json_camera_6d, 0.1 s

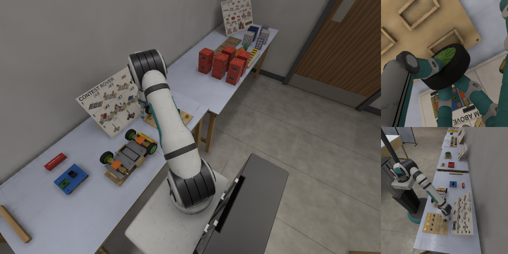R -271 -135 1058, 0 58 81, -83 -45 32, 18, tips 0 -16 146, 91 -29 144, 10 14 145, -9 14 146, -91 -29 144. Base. Camera 1735, 0 -59 -81
{"arm": {"position": [-0.271, -0.135, 1.058], "rotation": [-0.551, 0.677, -0.488, -0.835, -0.447, 0.322], "gripper": 0.018, "thumb": [0.000, -0.016, 0.146], "index": [0.091, -0.029, 0.144], "middle": [0.010, 0.014, 0.145], "ring": [-0.009, 0.014, 0.146], "little": [-0.091, -0.029, 0.144]}, "base": [0.000, 0.000, 0.000]}

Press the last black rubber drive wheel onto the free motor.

{"arm": {"position": [-0.271, -0.152, 1.026], "rotation": [-0.551, 0.676, -0.489, -0.835, -0.446, 0.323], "gripper": 0.003, "thumb": [0.000, -0.001, 0.137], "index": [0.089, -0.029, 0.145], "middle": [0.005, 0.003, 0.140], "ring": [-0.005, 0.002, 0.140], "little": [-0.089, -0.029, 0.145]}, "base": [0.000, 0.000, 0.000]}
